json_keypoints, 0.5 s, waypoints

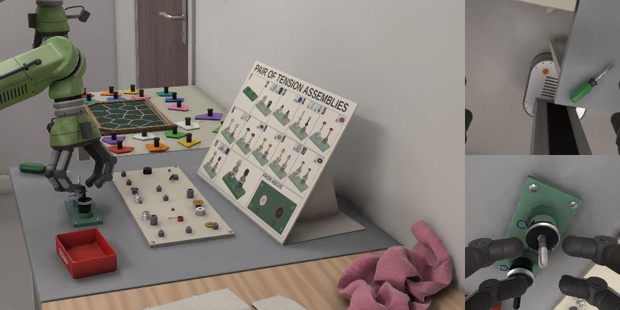R 393 -154 43, 11 -21 -97, 88 47 0, 29, tips 18 -22 131, 18 23 131, -18 21 130, -18 -21 130. L 369 198 201, 0 0 -100, 20 -98 0, 126, tips 18 74 147, 18 -74 147, -18 -74 147, -18 74 147. Base. Camera 261 -1535 587, 28 90 -32, 96 -29 2
{"right": {"points": [379.9, -129.1, 159.5, 371.7, -165.8, 42.9, 414.7, -143.1, 42.9], "thumb": [18.4, -21.6, 130.9], "index": [18.4, 23.1, 131.1], "middle": [-18.4, 21.1, 130.5], "ring": [-18.4, -21.1, 130.5]}, "left": {"points": [369.7, 197.8, 321.2, 383.9, 126.4, 201.0, 354.2, 269.5, 201.3], "thumb": [18.4, 74.0, 146.6], "index": [18.4, -74.1, 146.5], "middle": [-18.4, -74.1, 146.5], "ring": [-18.4, 74.1, 146.5]}, "base": [0.0, 0.0, 0.000]}

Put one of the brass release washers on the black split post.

{"right": {"points": [382.9, -129.7, 179.6, 375.8, -165.8, 63.1, 416.5, -144.3, 63.0], "thumb": [18.4, -21.4, 130.9], "index": [18.4, 21.3, 131.0], "middle": [-18.4, 21.5, 130.4], "ring": [-18.4, -21.4, 130.4]}, "left": {"points": [369.7, 197.6, 321.2, 384.0, 126.2, 201.0, 354.3, 269.3, 201.3]}, "base": [-0.1, -0.1, 0.000]}
